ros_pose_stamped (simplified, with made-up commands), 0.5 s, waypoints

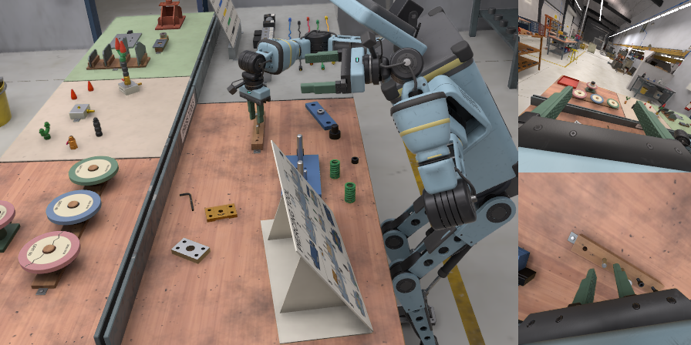R 588 -204 90, 0 0 -100, 71 -71 0, 32. L 412 410 512, 99 -11 -7, -10 -98 16, 110. Base. Camera 432 1586 1013, 8 -84 -54, -100 -5 -7
right_pose: {position: {x: 0.5881, y: -0.2042, z: 0.0895}, orientation: {x: 0.924, y: 0.383, z: -0.002, w: 0.002}}
right_gripper: {position: 0.0316}
left_pose: {position: {x: 0.4123, y: 0.4102, z: 0.5124}, orientation: {x: 0.731, y: 0.018, z: 0.676, w: 0.093}}
left_gripper: {position: 0.1100}
base: {forward: 0.0000, left: 0.0000, turn_left: 0.000}

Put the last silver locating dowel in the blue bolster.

right_pose: {position: {x: 0.5879, y: -0.2043, z: 0.0613}, orientation: {x: 0.924, y: 0.383, z: 0.003, w: -0.002}}
right_gripper: {position: 0.0196}
left_pose: {position: {x: 0.4123, y: 0.4101, z: 0.5124}, orientation: {x: 0.731, y: 0.018, z: 0.676, w: 0.093}}
